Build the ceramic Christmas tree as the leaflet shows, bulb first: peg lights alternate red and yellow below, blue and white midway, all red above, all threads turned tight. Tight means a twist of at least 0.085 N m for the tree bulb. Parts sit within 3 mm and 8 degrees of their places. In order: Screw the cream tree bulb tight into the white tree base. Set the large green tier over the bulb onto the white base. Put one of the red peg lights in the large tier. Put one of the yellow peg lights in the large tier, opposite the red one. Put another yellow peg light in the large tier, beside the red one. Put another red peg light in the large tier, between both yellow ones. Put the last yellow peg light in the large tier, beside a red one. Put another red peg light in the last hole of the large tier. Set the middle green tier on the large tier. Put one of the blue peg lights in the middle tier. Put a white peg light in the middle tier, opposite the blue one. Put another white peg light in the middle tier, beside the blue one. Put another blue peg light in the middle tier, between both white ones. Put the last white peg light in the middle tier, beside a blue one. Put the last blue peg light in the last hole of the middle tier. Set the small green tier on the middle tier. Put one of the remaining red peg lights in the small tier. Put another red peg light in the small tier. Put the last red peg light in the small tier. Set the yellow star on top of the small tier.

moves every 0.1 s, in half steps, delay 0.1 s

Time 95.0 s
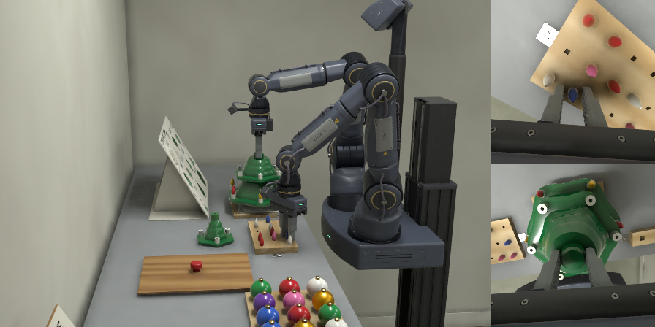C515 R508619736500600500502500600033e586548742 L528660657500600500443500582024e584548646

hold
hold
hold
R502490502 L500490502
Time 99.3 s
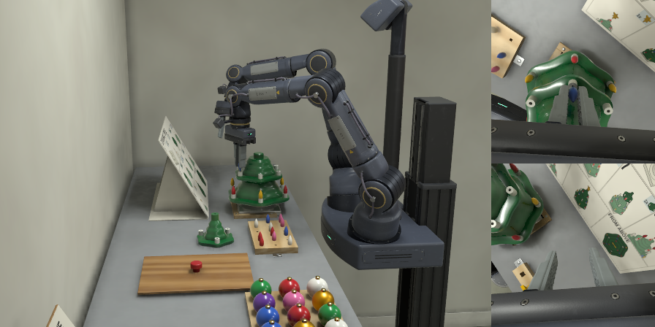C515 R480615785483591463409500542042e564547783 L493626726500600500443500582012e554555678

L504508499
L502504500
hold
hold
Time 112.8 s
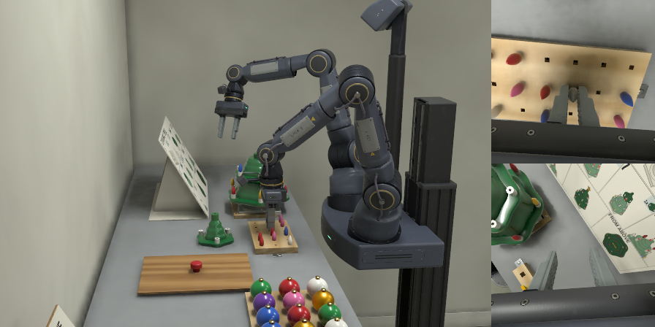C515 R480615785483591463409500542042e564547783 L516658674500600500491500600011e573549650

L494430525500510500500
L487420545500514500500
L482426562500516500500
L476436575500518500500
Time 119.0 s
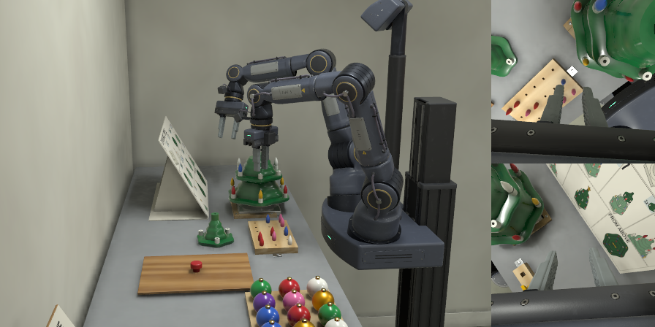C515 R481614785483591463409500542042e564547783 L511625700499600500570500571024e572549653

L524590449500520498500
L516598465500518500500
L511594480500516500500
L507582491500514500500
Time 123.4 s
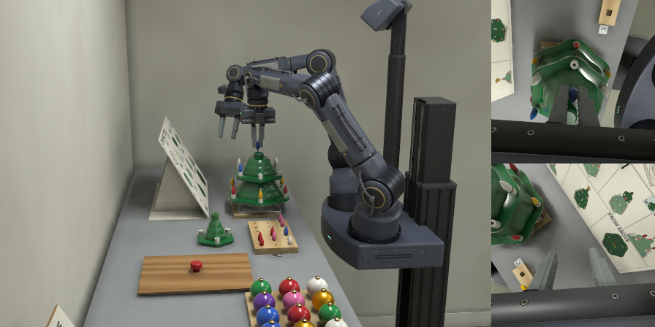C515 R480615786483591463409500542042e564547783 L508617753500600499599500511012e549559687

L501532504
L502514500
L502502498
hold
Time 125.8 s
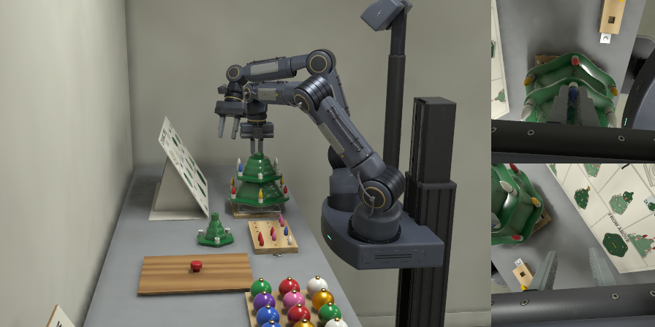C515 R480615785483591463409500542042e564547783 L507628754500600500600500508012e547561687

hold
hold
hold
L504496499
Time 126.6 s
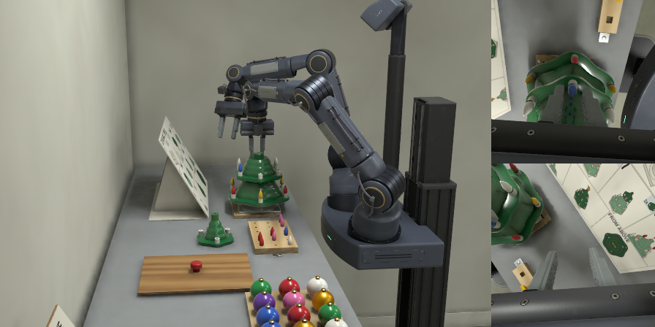C515 R480615786483591463409500542042e564547783 L507622754500600500600500508024e549559686

L515442443
L518470416
L522498401
L524514399
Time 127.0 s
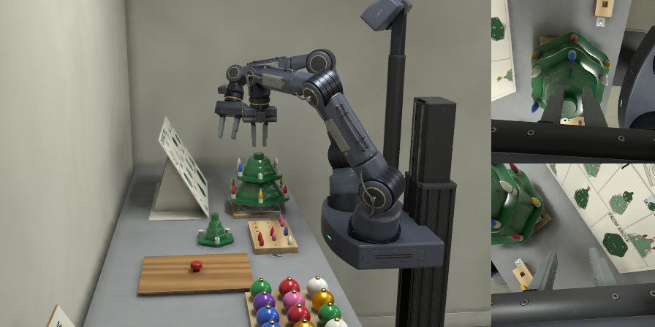C515 R480615785483591463409500542042e564547783 L511613737500600500600500508024e556553673

L522524403500500500500
L522530401
L522534403
L522536403
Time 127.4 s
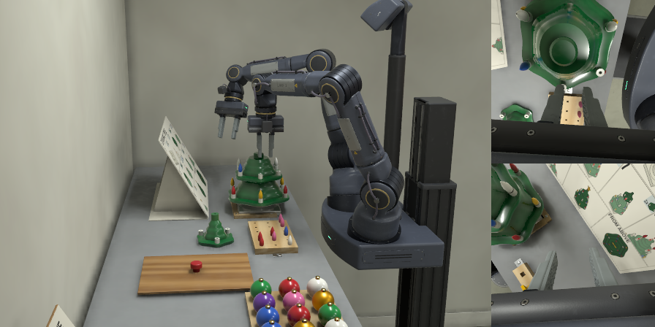C515 R480615785483591463409500542042e564547783 L514618718500600500600500508024e567550657

L521536405
L523534405
L523534405
L521536405
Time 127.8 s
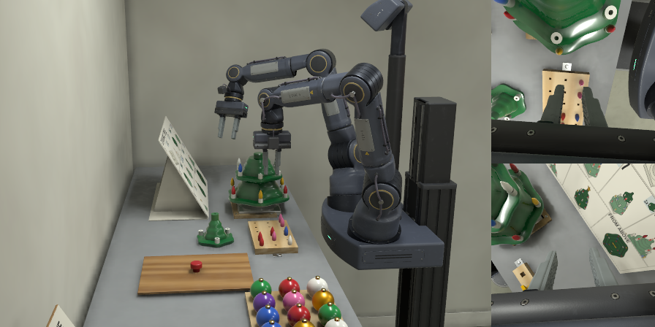C515 R480615785483591463409500542042e564547783 L519627697500600500600500508024e579548648

L521536405
L522536403
L522534403
L520534403
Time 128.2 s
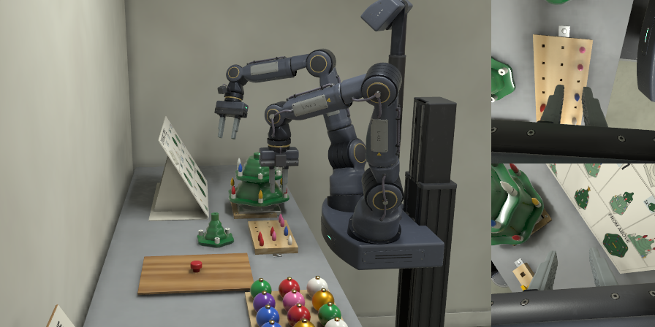C515 R480615785483591463409500542042e564547783 L523635676500600500600500508024e590548644

L521536407
L521538409
L518544416
L516552428
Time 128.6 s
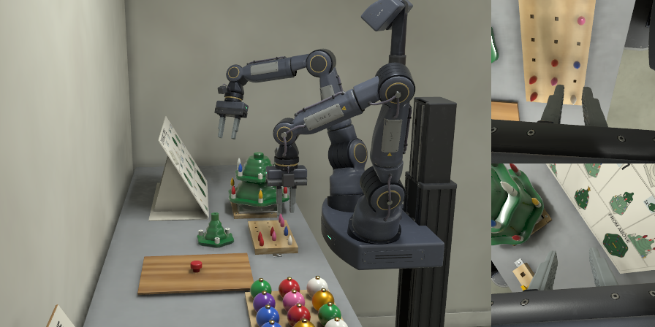C515 R480614785483591463409500542042e564547783 L527643656500600500600500508024e595548643

L511556456
L507554483
L503548495
L502536500
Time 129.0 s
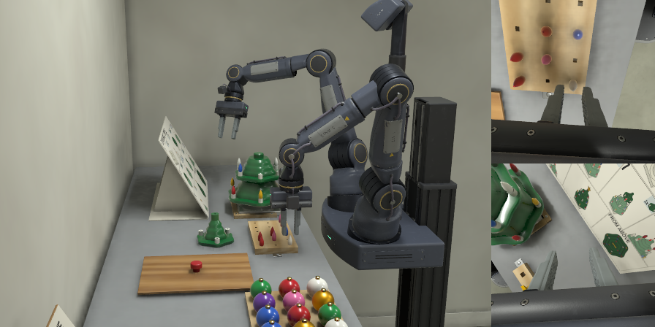C515 R480615785483591463409500542042e564547783 L529656647500600500600500508024e589549642

L500520500
hold
hold
hold
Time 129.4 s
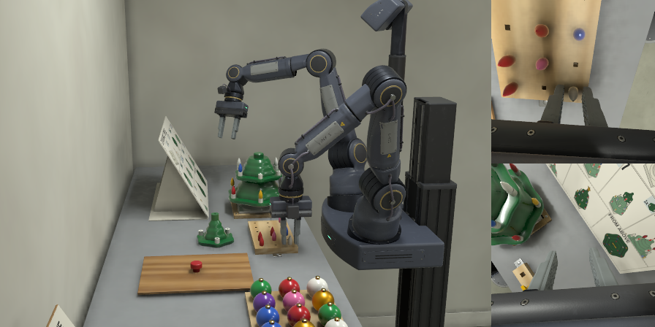C515 R480614785483591463409500542042e564547783 L528660647500600500600500508024e587549641

hold
L502500502
hold
hold
hold
L502498502500500500484
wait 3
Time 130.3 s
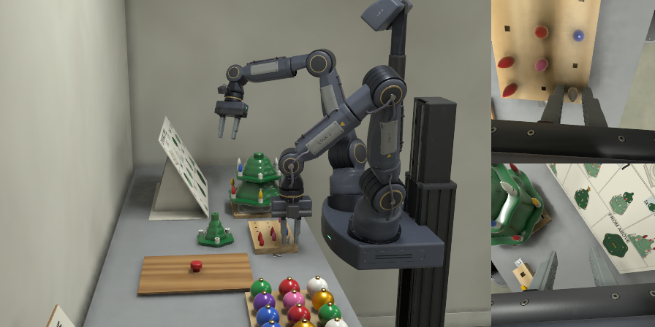C515 R480614785483591463409500542042e564547783 L528660648500600500600500508012e587549641

hold
hold
L500488500
L500470502
L498448514
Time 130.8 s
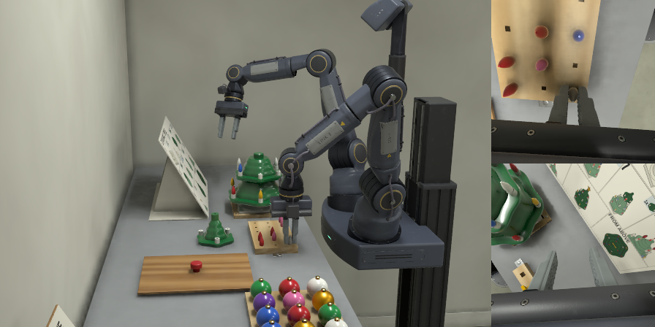C515 R480615785483591463409500542042e564547783 L528658648500600500600500508011e589549642

L492430538
L484426562
L479436581
L476450589
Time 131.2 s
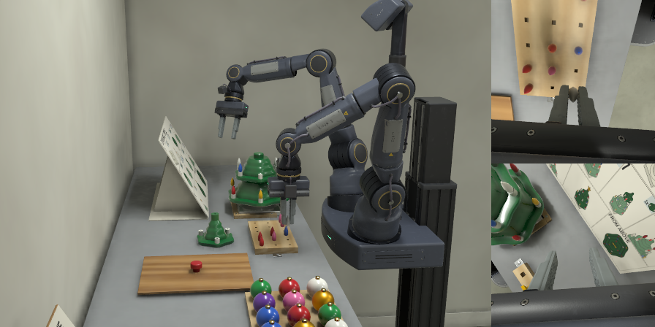C515 R481614785483591463409500542042e564547783 L526643657500600500600500508011e593548643

L475458595
L476460597
L475462595
L475462595
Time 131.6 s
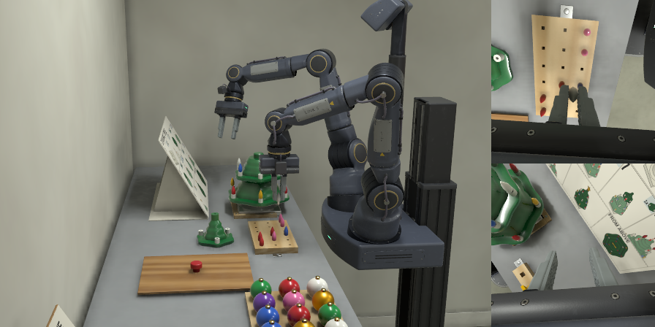C515 R480615785483591463409500542042e564547783 L520634679500600500600500508011e584548645

L476460597
L476460597
L474460600
L475466591
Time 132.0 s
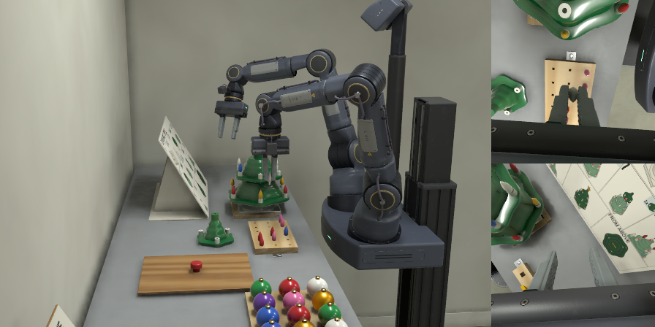C515 R480615785483591463409500542042e564547783 L514625700500600500600500508011e571549652

L478470589
L483488568
L491512540
L496520515
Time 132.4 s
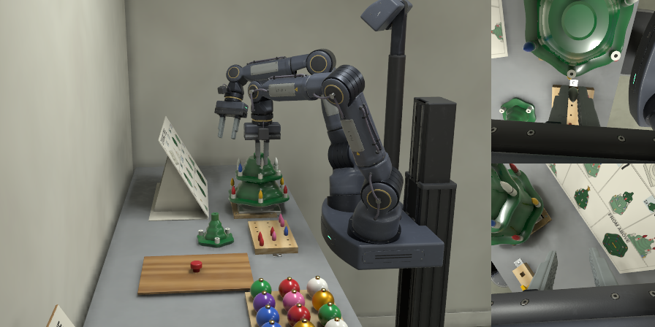C515 R480615785483591463409500542042e564547783 L510621718500600500600500508011e561552661

L500510502
hold
hold
hold
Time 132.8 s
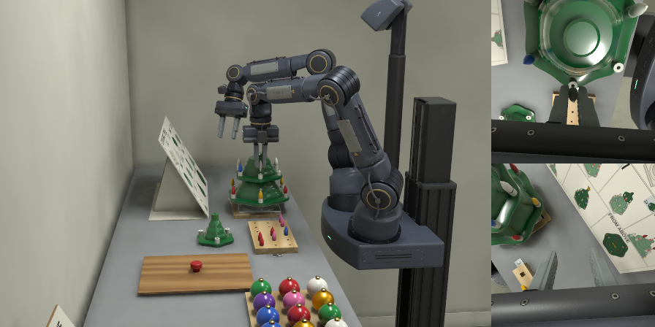C515 R480615785483591463409500542042e564547783 L509623718500600500600500508011e561552661

hold
hold
L504498497
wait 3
L502506498
L502514498
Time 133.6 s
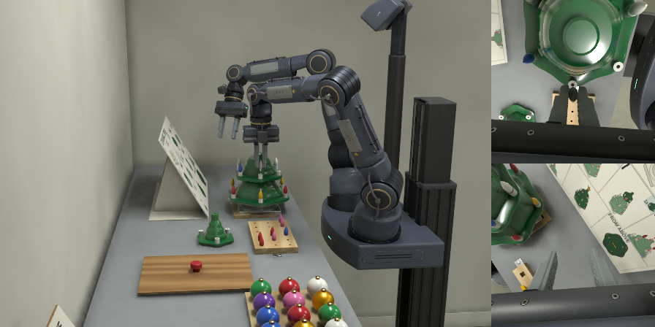C515 R480615785483591463409500542042e564547783 L510624718500600500600500508011e561552661

L500514500
L502510500
L502508500
L502508500
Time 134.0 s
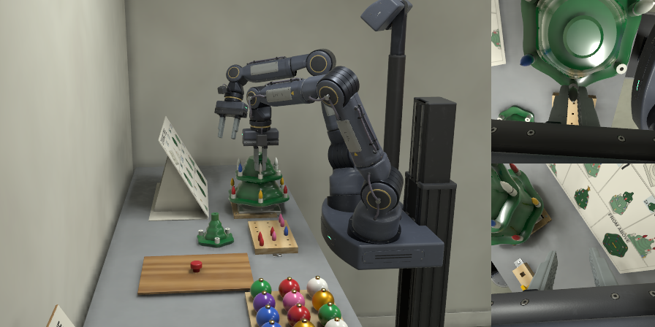C515 R480615785483591463409500542042e564547783 L509627718500600500600500508011e560552661

hold
hold
hold
L502502498
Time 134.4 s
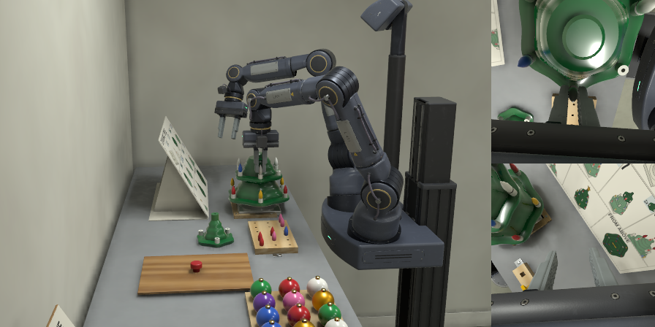C515 R480615785483591463409500542042e564547783 L509628718500600500600500508011e560552661

L502506498500500500512
hold
hold
hold
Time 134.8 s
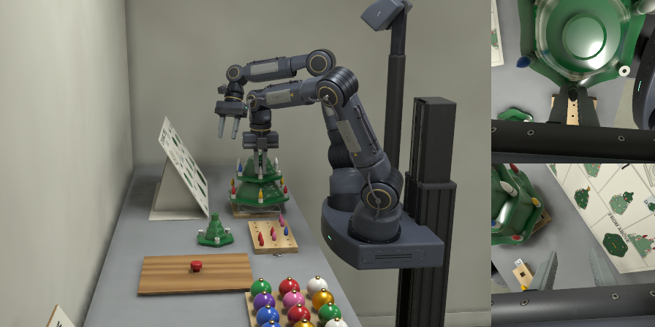C515 R480615785483591463409500542042e564547783 L509628718500600500600500508023e560552661

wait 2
L502496500
L502482500
L504466497
L506462489500496502500
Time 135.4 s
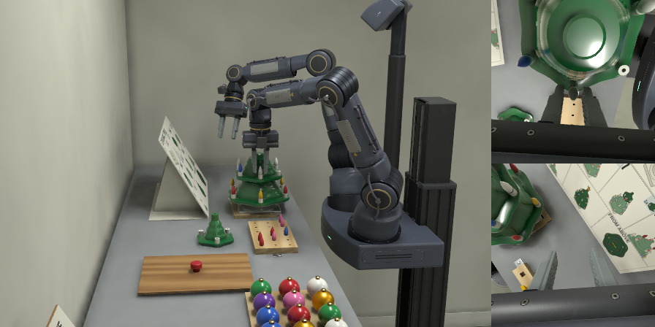C515 R480615785483591463409500542042e564547783 L509625718500600500600500508023e561552661

L510466476500492502500
L518490452500488500500
L525516433500482500500
L527532420500480500500
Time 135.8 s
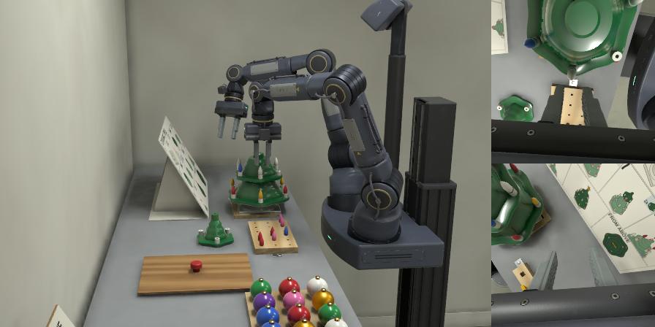C515 R480615785483591463409500542042e564547783 L513623709499600500598500518023e569550655

L530536416500480500500
L530536414500478500500
L532538413500478500500
L532538413500478498500
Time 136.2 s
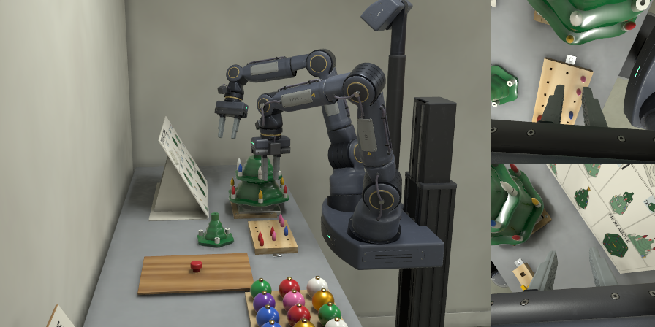C515 R480615785483591463409500542042e564547783 L518630692499600500595500532023e581548648

L530538416500480498500
L529546416500478500500
L526550425498478500500
L524560437498480500500
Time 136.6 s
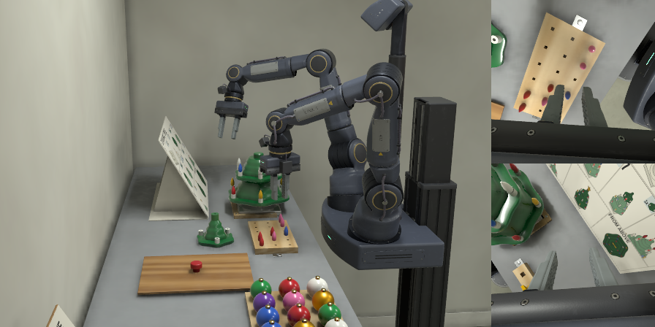C515 R481614785483591463409500542042e564547783 L525641672500600500587500549023e589548644

L518566452500482500500
L512560474500488500500
L505552491498494500500
L502542500
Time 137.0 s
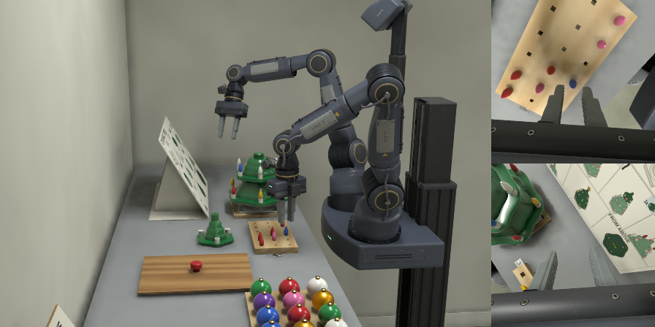C515 R480614785483591463409500542042e564547783 L527655665500600500582500557023e585549644

L502534500500498500500
L502520500
hold
hold
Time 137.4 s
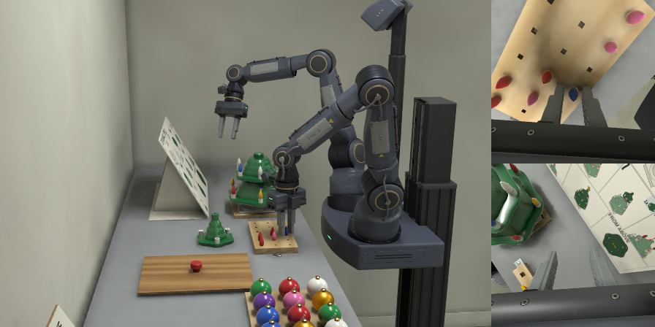C515 R480615785483591463409500542042e564547783 L527660665500600500582500558023e581549644

hold
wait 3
L500500502
hold
hold
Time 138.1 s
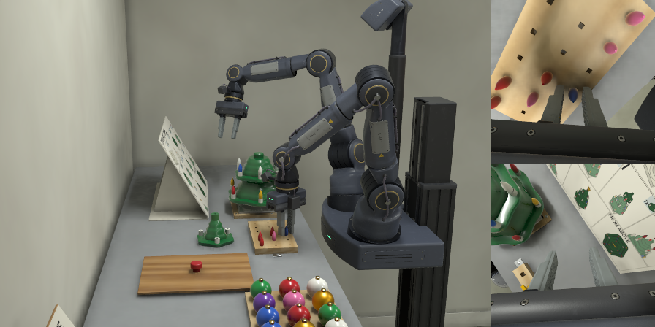C515 R480615785483591463409500542042e564547783 L527660666500600500582500557023e581549644

L502498500
L502498500500500502484
hold
L502498500500500500500
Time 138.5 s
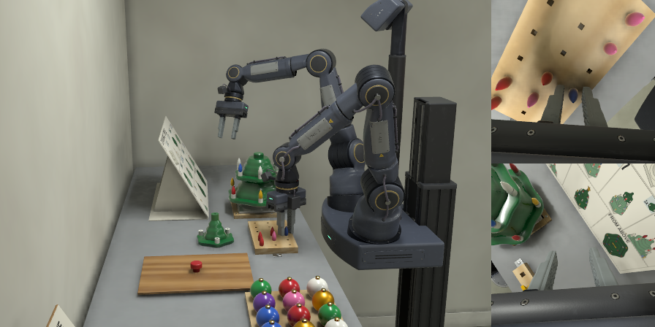C515 R480614785483591463409500542042e564547783 L527660666500600500582500557023e582549644

hold
L502500500
hold
L502496500
L502482500
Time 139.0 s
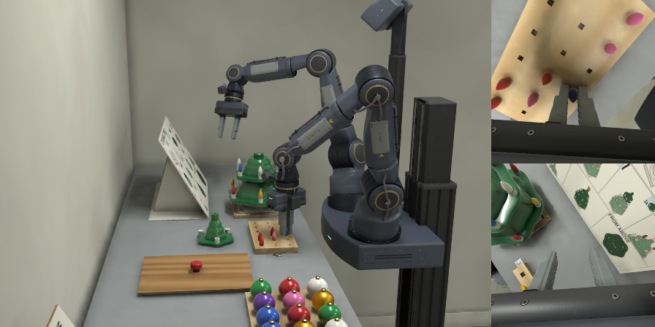C515 R480615785483591463409500542042e564547783 L527660666500600500582500557012e582549644

L501464504500498500500
L501444518500492500500
L500430536500484500500
L500430559500482500500
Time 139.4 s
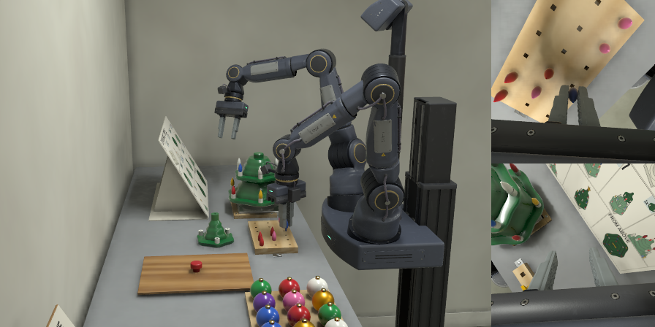C515 R480614785483591463409500542042e564547783 L527648670500600500578500563012e588548644

L498440575500482500500
L498452584500480500500
L497456590500480500500
L496460588502482500500
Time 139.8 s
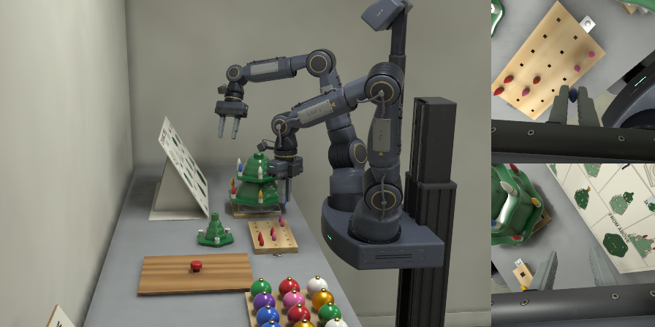C515 R480615785483591463409500542042e564547783 L526637688500600499568501573012e586548647

L499460589502482500500
L498460587500480500500
L498460587500480500500
L499460589502482500500
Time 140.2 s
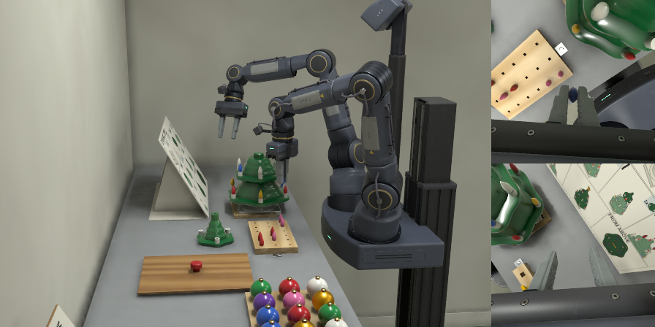C515 R480615785483591463409500542042e564547783 L525628707500600499556501583012e577547653

L498462587502482500500
L497466582500482500500
L498478571500484500500
L499502545502490502500
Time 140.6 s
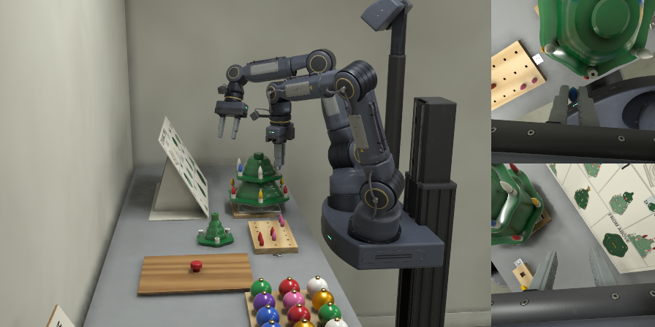C515 R480615785483591463409500542042e564547783 L525621724500600499546501589012e569548663

L502518522502494502500
L503514504
L502506500500500500500
hold
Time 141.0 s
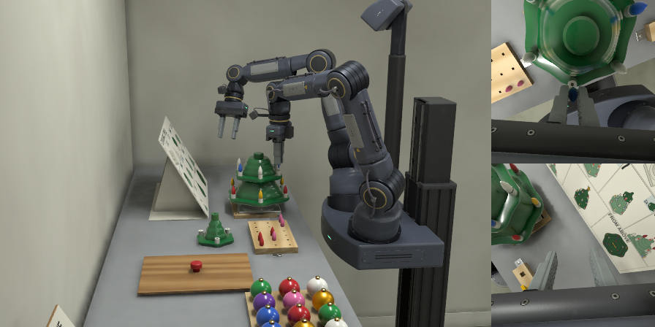C515 R480615785483591463409500542042e564547783 L524623728500600500542500591012e568548665

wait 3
L504498497
hold
hold
L502500498
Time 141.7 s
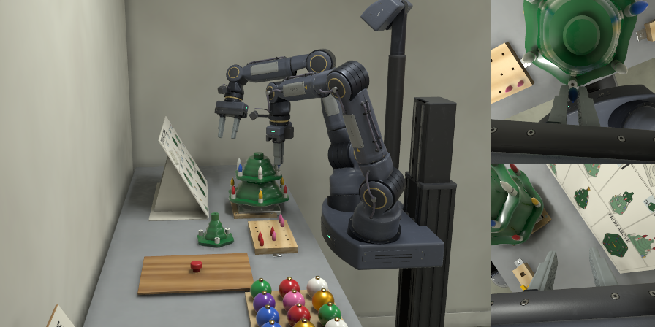C515 R480615785483591463409500542042e564547783 L525624728500600500542500591012e568548665

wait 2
L500504500
L500510500
L500512498
L502510498
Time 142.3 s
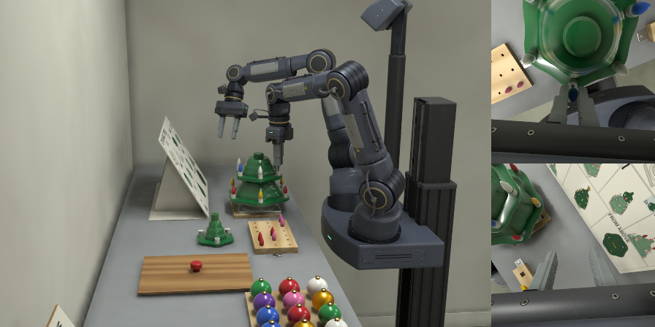C515 R480615785483591463409500542042e564547783 L524625728500600500542500591012e567549665

L502510498
L502510500
hold
hold
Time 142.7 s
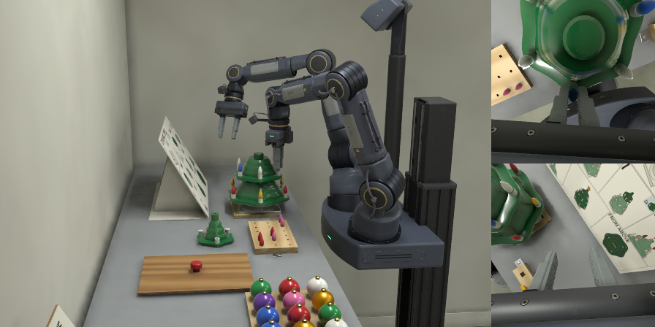C515 R480615785483591463409500542042e564547783 L524628728500600500542500591012e566549665

hold
L502502498
L502506498500500500512
hold
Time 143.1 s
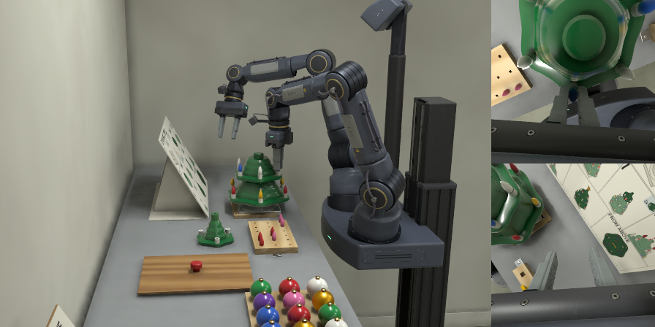C515 R480615785483591463409500542042e564547783 L524628728500600500542500591012e566549665

hold
hold
R503498495 L504496499
R503500481 L504478499
